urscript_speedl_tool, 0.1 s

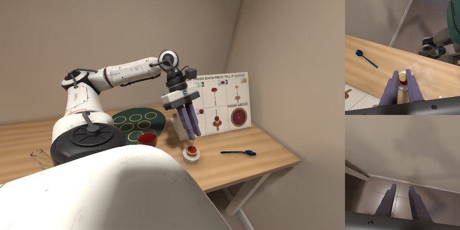R 506 225 -181, 39 91 12, 30 0 -95, 34. L 79 290 301, 35 86 -38, -75 1 -66, 19. Base. Head 63 34. Camera 423, 0 56 83, 100 0 0

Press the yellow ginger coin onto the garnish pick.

speedl(in_tool([0.000, 0.000, 0.000, 0.00, 0.00, 0.00]), a=5) # right
rq_move(188) # right
speedl(in_tool([-0.052, 0.000, 0.086, 0.00, 0.00, 0.00]), a=5) # left
rq_move(255) # left
set_base([0.000, 0.000, 0.00])
set_head([0.00, 0.00])
